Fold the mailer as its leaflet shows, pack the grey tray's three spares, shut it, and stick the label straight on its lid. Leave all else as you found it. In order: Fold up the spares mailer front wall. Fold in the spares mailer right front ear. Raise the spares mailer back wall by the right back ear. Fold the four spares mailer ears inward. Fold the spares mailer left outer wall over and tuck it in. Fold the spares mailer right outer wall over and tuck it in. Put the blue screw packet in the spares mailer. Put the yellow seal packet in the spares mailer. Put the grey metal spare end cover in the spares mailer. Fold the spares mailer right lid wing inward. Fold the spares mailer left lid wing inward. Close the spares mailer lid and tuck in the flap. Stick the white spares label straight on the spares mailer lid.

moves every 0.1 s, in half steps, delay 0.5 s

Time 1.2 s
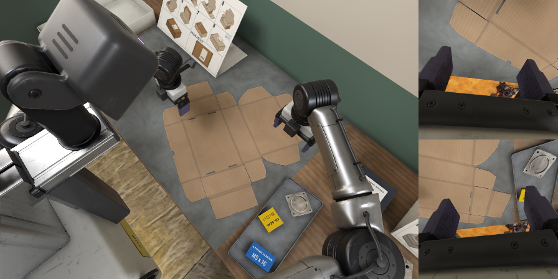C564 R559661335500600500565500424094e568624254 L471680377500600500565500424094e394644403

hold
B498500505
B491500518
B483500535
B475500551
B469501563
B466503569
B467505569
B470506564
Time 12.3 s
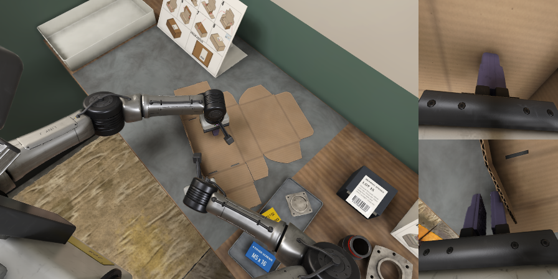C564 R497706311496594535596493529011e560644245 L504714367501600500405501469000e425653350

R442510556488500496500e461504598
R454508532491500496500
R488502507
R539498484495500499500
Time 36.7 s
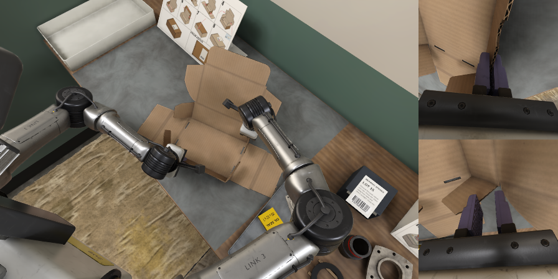C564 R536693354512597523545474586021e555626267 L475704335522589541459546421003e397662362

R479510468468498517500
R486508480478498511500
R493504492
hold
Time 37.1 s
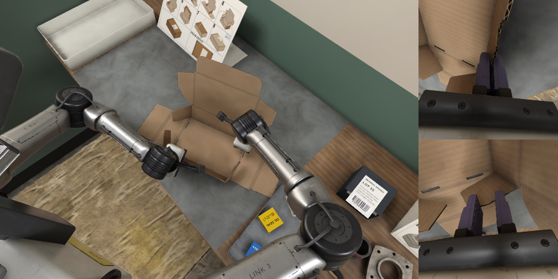C564 R531696345509598518546480587022e556628265 L475704335522589541459546421003e397662362

hold
hold
R483502518500502500500e488494523 L484500528488502507500
R464502538500504500500 L467498555475502513500
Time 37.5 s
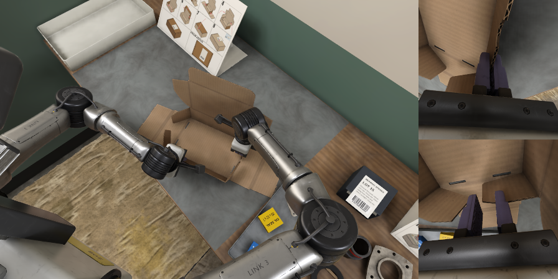C564 R527698340500600500546500589022e555629267 L475704335521589541459546421003e397662362

R451502555500504500500 L455496576470502516500
R449504559 L451496578471500518500
R454504551500504500500 L458498570471500518500e451474520
R457504549 L463498567473500516500
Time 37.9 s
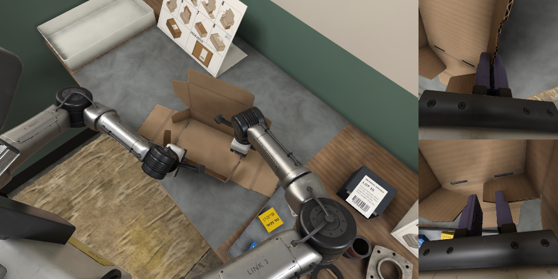C564 R527698341500600500546500589021e555628268 L475704336521590538457543421003e396661363

R456504552500504500500 L461500570473500516500
R453506549 L460500569474500515500
R464508522 L472500543483500510500
R480512491498502501500
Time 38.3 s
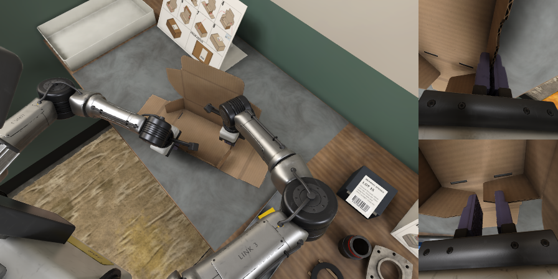C564 R516697353501600500549500587021e548629279 L466703353509599515451517415003e384656368

R494520483
R499528491 L503502498501498502500
R498526497
R497524495 L500502500
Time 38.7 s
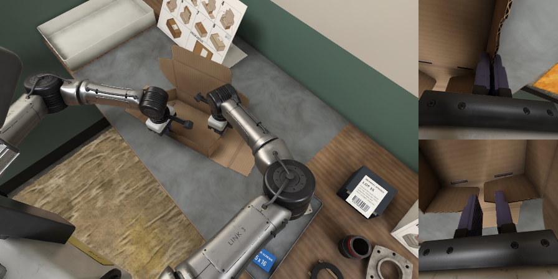C564 R508698361500600500550499587022e541631288 L459703364501600500449500414003e378653370

hold
hold
L499500498503500501517
hold
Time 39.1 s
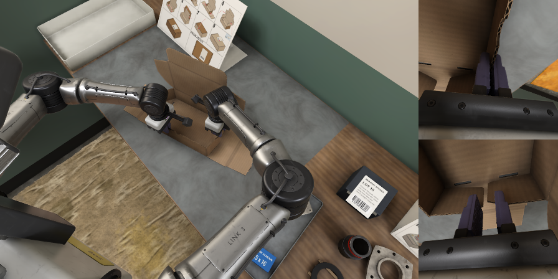C564 R508699359501600501551499586021e541631287 L459703364500600499449499414003e378653370

hold
L500502500
hold
hold
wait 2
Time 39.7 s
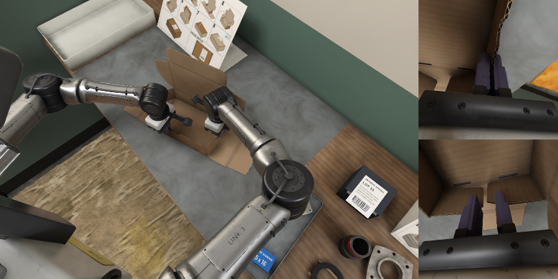C564 R508699359501600501551498586021e541631287 L459703364501600499449500414003e378653370

hold
hold
hold
hold
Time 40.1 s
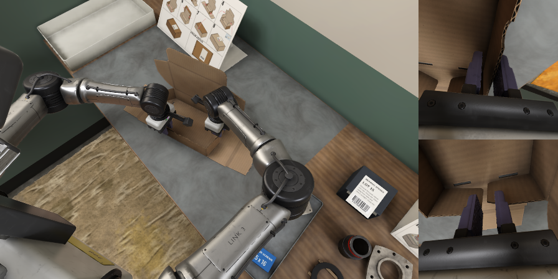C564 R508699359501600501551499586021e541631287 L460703364500600500449500414020e378653370

L496500498
L495502496
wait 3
L496468500500500500540
L493440504499500498540
L487442517497500495540
L478468530494500494540
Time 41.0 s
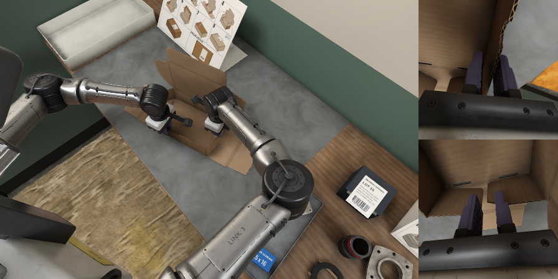C564 R508699359501600501551499586021e541631287 L459703364500600500449500414020e378653370

L467488550493500488540
L459498567490500483540
L451506578489500481540
L451508581489500481538
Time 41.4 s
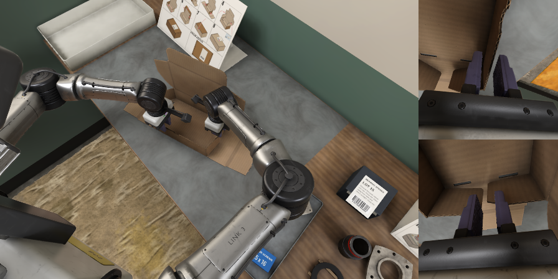C564 R508699359501600501551499586021e541631287 L458693366502600499449500414034e376649371

L455510576489500481500
L460514569490500483500e456502494
L467524555491500485500
L475540543492500486500
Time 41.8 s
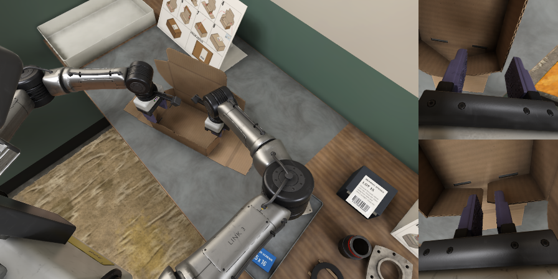C564 R508699359501600501551499586021e541631287 L451693378512599493449500414065e364649372

L485560525494500490500
L495566510
L500546500
hold
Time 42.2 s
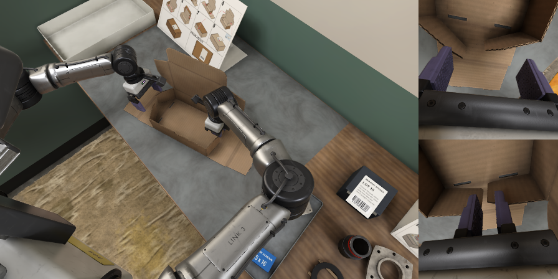C564 R508699359501600501551499586021e541631287 L443695393525596485449500414094e355650370

L497500499502498499500
hold
L496502498500500500500
hold
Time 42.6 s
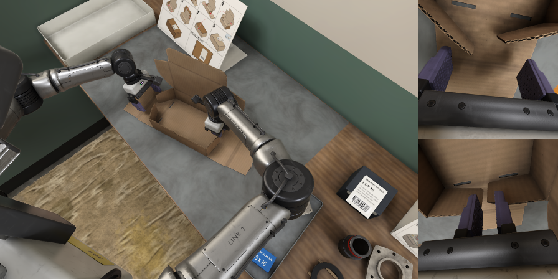C564 R508699359501600501551499586021e541631288 L442707397529594482449500414094e355656368

hold
L527506479502500503500
L559510462504500507500
L577510454505500513500
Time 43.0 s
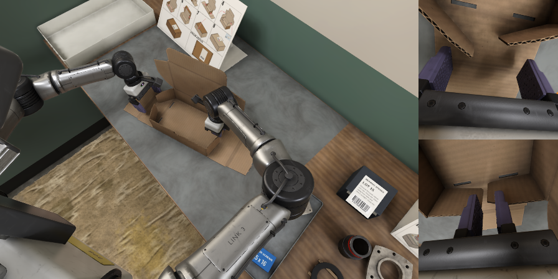C564 R508699359501600501551499586021e541631287 L442707397530594483449500414094e355656368

L577508461509500518500e583494506
L580506462512500521500e594488504
L581504460511502519500
L558504472507502512500
L528502485
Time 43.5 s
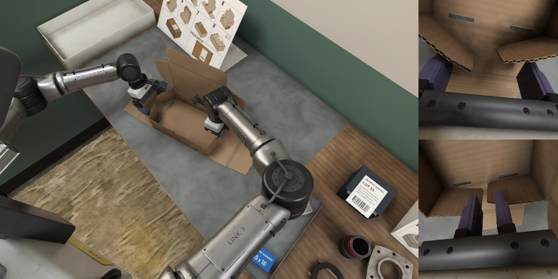C564 R508699359501600501551499586021e541631288 L449708392527595485449500414094e363657369

L499502479501500502500
L483500468
L477502477
L473502498
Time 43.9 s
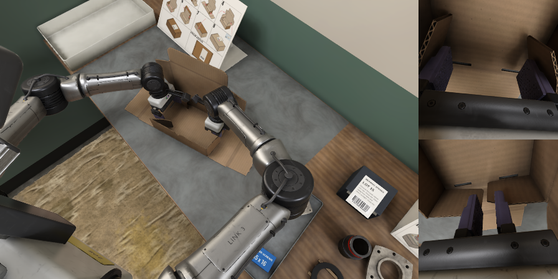C564 R508699360501600501551499586021e541631288 L466709385513599492449500414094e381655369

L451498532
L427494558501500502500
L409490566503500505500
L410490556503500505500
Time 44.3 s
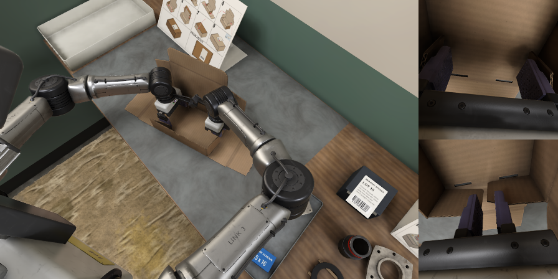C564 R508699360501600501551499586021e541631288 L465709381512599493449500414094e379656369

L441494533e459482506
L476500510499500503500
L498502497
hold
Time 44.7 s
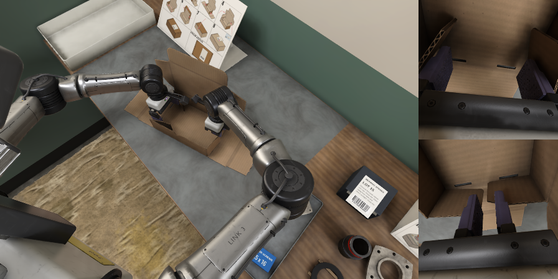C564 R508699360501600501551499586021e541631288 L455708389511599494449500414094e369654370

hold
hold
hold
R498516489 L485502507500484500471
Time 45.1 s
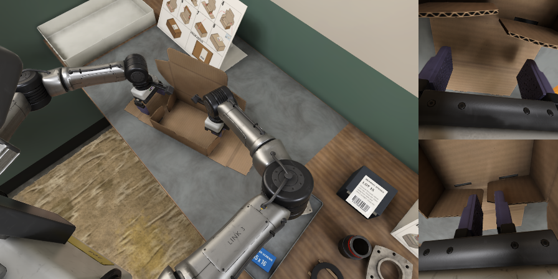C564 R508699360501600501551499586021e541631288 L445707395509599494449500414094e364652371

R496508486e504496495 L473502514499470503500
R496508486498502501500 L465504516499462503500
R498510489498502501500 L469504514499462503500
R499514494 L470504516499462503500
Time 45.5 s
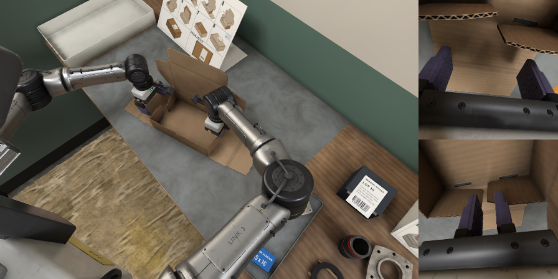C564 R508699360501600501551499586021e541631288 L445707395509599494449500414094e364652371

R499518494 L471502518499464503500
R499522494 L470504516499464503500
R498524492 L469504514499462503500
L467504515499462503500
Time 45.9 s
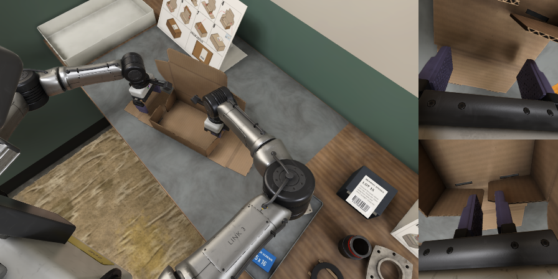C564 R508699358501600501551499586021e542630287 L440707398509600496468499405092e360652370

L468504517498464504500
L469504514498464504500
L469504514499462503500
L467504515500462504500
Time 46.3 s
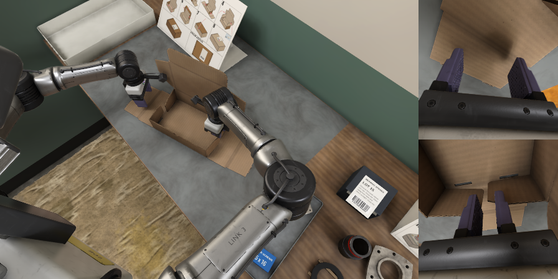C564 R508699358501600501551498586021e542631287 L433708403507600498498498400065e356652370

L467504515500462504500
L469502514499464503500
L469502514499464503500e486492499
L467502515499462503500
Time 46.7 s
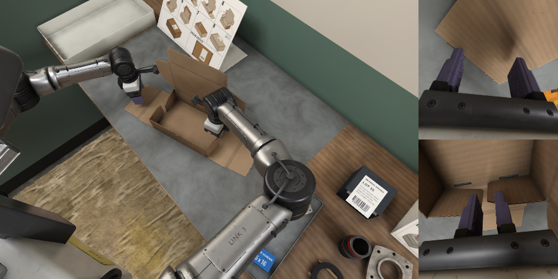C564 R508699359501600502551498586021e542631287 L428708406506600499522498402065e352652369

L468502517499462503500
L467504515499462503500
L469504514499464503500
L467504515498464504500
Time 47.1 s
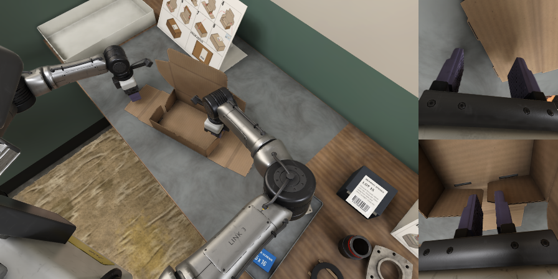C564 R508699359501600502551498586021e542631287 L421708410503600500550498413065e350652369

L469504514498464504500
L481502507499478503500
L490502499
L498502497500500500500
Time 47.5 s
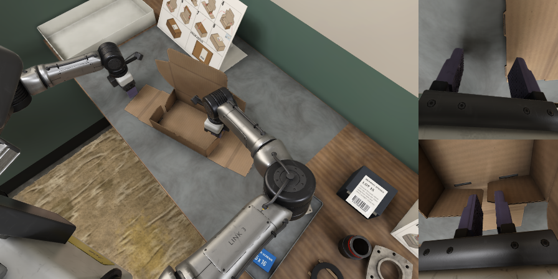C564 R508699359501600502551498586021e542631287 L416708414502600501569499428065e347652368

hold
L500504496
L503520493
L509534492500502500500
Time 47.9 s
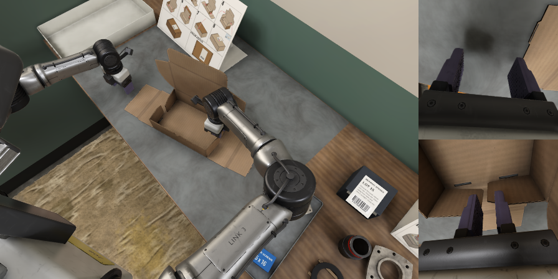C564 R508699359501600502551498586021e542631287 L411709417500600500582500443065e346652368

L508536490
L507524491
L507512491
L508506490
L507502491
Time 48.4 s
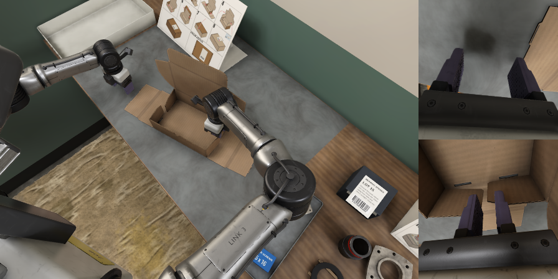C564 R508699359501600502551498586021e542631287 L412711417500600500582500443065e347653368

L503502493502500499500
L503500493514500492500
L505498492526500485500
L505496492532500479500
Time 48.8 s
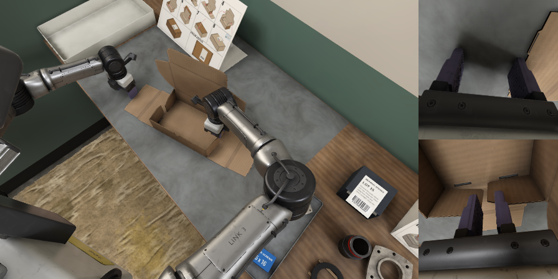C564 R508699358501600502551498586021e542631287 L414715416500600500582500442065e349655368

L505496490529498478500e451498485
L506496487515490479500
L505496485501484478500
L508494486489488474500
